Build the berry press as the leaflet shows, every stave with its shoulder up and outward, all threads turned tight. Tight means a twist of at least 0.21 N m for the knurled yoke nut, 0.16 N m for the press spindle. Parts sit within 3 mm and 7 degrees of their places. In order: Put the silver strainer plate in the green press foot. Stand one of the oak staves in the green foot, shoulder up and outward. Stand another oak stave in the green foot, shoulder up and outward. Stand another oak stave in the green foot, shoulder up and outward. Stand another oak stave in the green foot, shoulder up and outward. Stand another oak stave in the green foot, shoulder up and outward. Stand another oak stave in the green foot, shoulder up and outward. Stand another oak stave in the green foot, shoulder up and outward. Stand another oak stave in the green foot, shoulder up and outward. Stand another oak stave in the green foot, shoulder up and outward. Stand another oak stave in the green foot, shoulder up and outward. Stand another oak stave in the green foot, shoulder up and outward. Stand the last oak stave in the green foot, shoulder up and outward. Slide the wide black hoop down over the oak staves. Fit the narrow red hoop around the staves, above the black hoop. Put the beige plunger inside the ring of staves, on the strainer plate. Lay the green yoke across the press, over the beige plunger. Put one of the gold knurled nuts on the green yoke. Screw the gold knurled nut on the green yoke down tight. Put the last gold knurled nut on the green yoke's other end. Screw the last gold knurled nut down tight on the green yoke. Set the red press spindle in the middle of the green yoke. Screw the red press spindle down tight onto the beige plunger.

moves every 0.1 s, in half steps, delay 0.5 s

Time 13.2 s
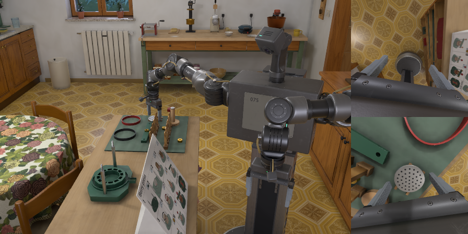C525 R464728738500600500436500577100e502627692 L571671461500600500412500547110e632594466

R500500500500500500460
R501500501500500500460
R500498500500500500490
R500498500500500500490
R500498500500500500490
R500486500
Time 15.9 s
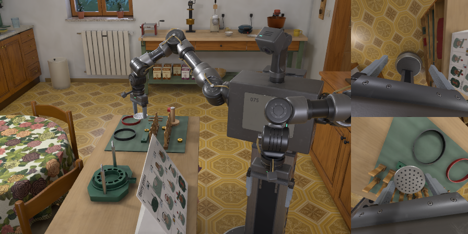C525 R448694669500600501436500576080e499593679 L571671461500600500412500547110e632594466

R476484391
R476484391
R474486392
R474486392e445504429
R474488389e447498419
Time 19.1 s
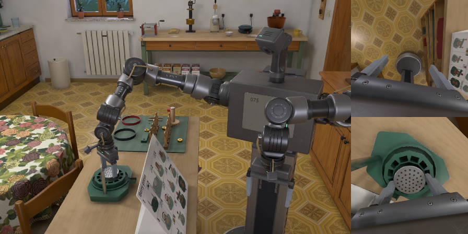C525 R423716567500600500434500575080e454610609 L571671461500600500412500547110e632594466

R500500500
hold
hold
hold
hold
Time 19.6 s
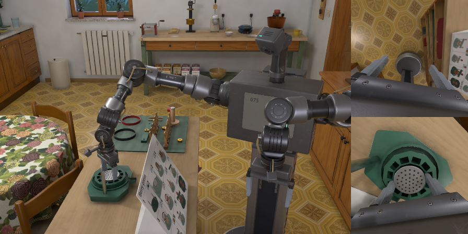C525 R423719567500600500434500575080e454612607 L571671461500600500412500547110e632594466

R501486501
R501468501
R500442500
R501418499
R501398499
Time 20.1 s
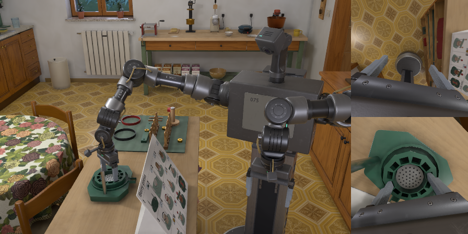C525 R423719567500600500434500575091e454612607 L571671461500600500412500547110e632594466

R501392501500498500460
R502402506500492500460
R505420512501486499460
R509450516501476499460
R511478522501468499460
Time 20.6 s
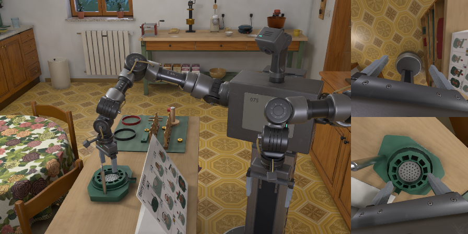C525 R423702567500600500434500575091e456603612 L571671461500600500412500547110e632594466

R513494526500464500471
R514498528500462500500
R515500529500460500500
R515500529500460500500
R515500526500462500500
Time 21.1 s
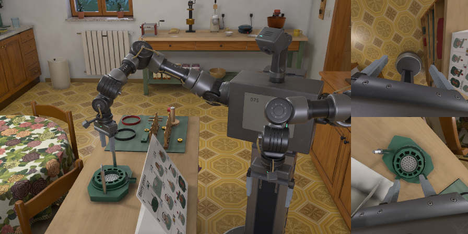C525 R425685570500600500422500563040e461593617 L571671461500600500412500547110e632594466

R514500528500462500500e510490520
R514500528501462499500e510490520
R515498529501462499500e510492523
R514500528500460500500
R514500528500460500500
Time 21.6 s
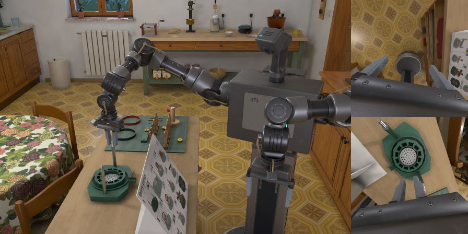C525 R429685578500600499405500532022e463592626 L571671461500600500412500547110e632594466

R515500526500462500500
R517500528500462500500
R517500528500462500500
R514498528501462501500
R514498528501462501500
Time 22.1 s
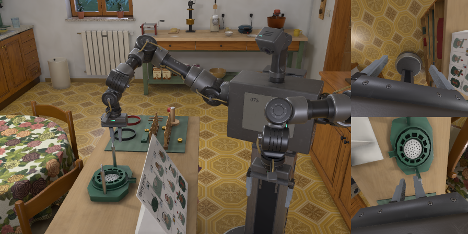C525 R432685585501600500400501495022e466590632 L571671461500600500412500547110e632594466

R514500528500462500500
R515500529500460500500
R515500529500460500500
R514500528500462500500
R514502528501462499500
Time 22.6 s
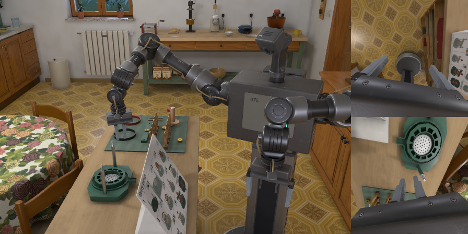C525 R436685592500600500407500464022e468589638 L571671461500600500412500547110e632594466

R514502528500462500500
R515502526500460500500
R514502528500460500500
R515504529500462500500e518486511
R515504529500462500500e519486513
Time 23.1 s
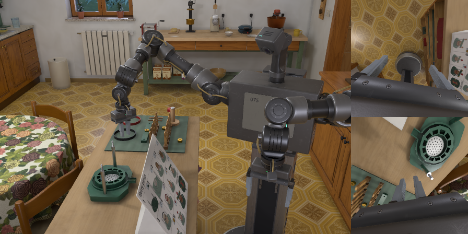C525 R440685599500600500425500433022e473587644 L571671461500600500412500547110e632594466

R514504528500462500500
R515504526500460500500
R515506529500460500500
R514506528500462500500
R514506528500462500500
